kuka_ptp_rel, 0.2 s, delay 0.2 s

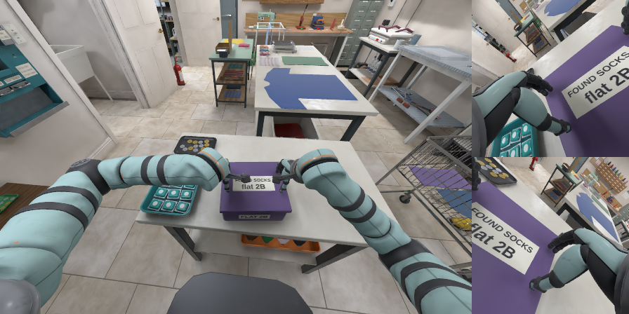R joints 39 31 -30 127 72 -128 103, 441 -105 112, -1 14 -99, 100 2 -1, 64, tips 12 1 104, 18 77 105, 3 77 105. L joints 63 43 -60 128 79 -124 140, 426 70 113, 1 -14 -99, -99 -16 1, 63, tips 12 -1 104, 18 -77 105, 3 -78 105. Torso joints 276. Base. Head 6 41. Camera 125 8 544, 68 7 -73, 10 -100 -1

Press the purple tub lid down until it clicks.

R: PTP_REL {A1 0.00, A2 0.00, A3 0.02, A4 -0.05, A5 -0.03, A6 0.06, A7 -0.07}
R: GRIP(64.3)
L: PTP_REL {A1 0.00, A2 -0.02, A3 0.01, A4 -0.06, A5 -0.02, A6 0.04, A7 -0.06}
